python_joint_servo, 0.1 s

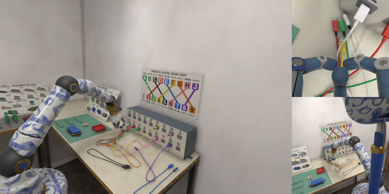R joints -14 35 3 86 -4 38 110, 647 163 55, 35 9 -93, 0 -100 -9, 16, tips 0 -13 132, 12 7 132, 18 -10 95. Torso joints 426. Base. Camera 30 -677 561, 70 67 -24, 70 -71 6
arm.servo_j([-0.236, 0.603, 0.058, 1.505, -0.074, 0.663, 1.911])
arm.gripper.move(0.016)
arm.move_thumb(0.000, -0.013, 0.132)
arm.move_index(0.012, 0.007, 0.132)
arm.move_middle(0.018, -0.010, 0.095)
torso.move(0.426)
base.move(0.000, 0.000, 0.000)

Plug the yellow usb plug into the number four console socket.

arm.servo_j([-0.323, 0.587, -0.030, 1.546, -0.146, 0.594, 2.136])
arm.move_index(0.012, 0.006, 0.132)
arm.move_middle(0.018, -0.011, 0.095)
torso.move(0.427)
